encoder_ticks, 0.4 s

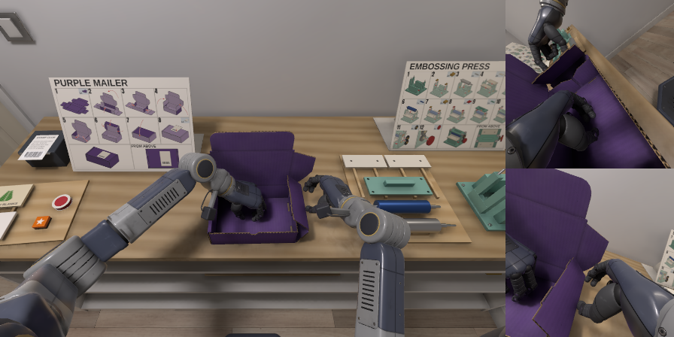R joints 66 -7 -55 113 23 -60 -8, 479 -156 89, 27 36 -89, 96 -6 26, 39, tips 18 21 124, 24 75 125, 6 75 126, -10 40 66, -21 39 60. L joints 29 45 -73 75 72 -67 -55, 466 13 17, 0 0 -100, -4 100 0, 18, tips 16 -31 123, 23 -64 125, 6 -64 125, -10 -41 65, -22 -40 58. Torso joints 601. Base. Head 0 50. Camera 105 -1 658, 64 0 -76, 0 -100 0
2804,1967,1418,3329,2313,1366,1955,39,18,21,124,24,75,125,6,75,126,-10,40,66,-21,39,60,2374,2560,1212,2900,2869,1284,1426,18,16,-31,123,23,-64,125,6,-64,125,-10,-41,65,-22,-40,58,601,0,0,2048,2048,2616

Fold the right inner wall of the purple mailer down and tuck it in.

2831,2020,1485,3282,2449,1327,1867,47,21,12,125,24,75,125,6,75,126,-10,40,66,-21,39,60,2372,2553,1207,2885,2866,1291,1415,24,15,-28,124,23,-68,126,6,-66,126,-10,-41,65,-21,-40,58,600,0,0,2048,2048,2616
